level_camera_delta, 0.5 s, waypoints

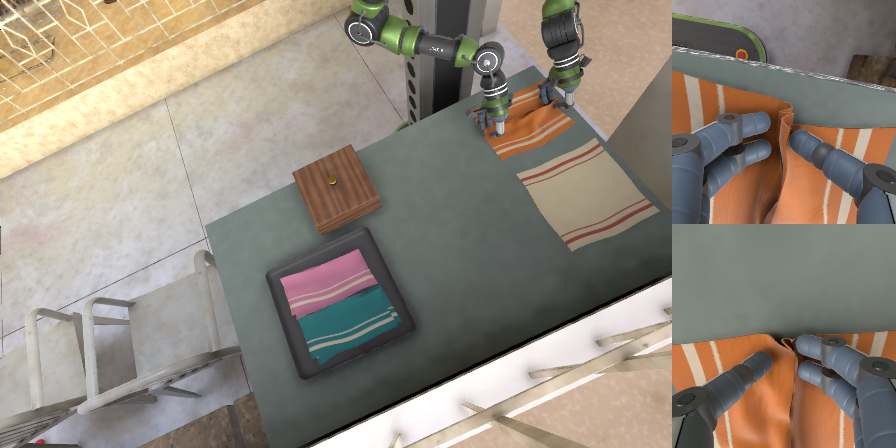R 259 1064 725, 0 100 0, -34 0 94, 19, tips 0 -18 145, 12 18 147, -12 18 147. L 452 1067 797, 0 100 1, 48 0 -88, 14, tips 0 13 140, 12 -19 143, -12 -17 143. Base. Camera 1081, -19 90 38, 98 20 0

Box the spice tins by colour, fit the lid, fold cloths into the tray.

R500503501500500500489t500508497i500494498m500494498 L499504503500500500514t500510506i500496503m500494504 B500500500
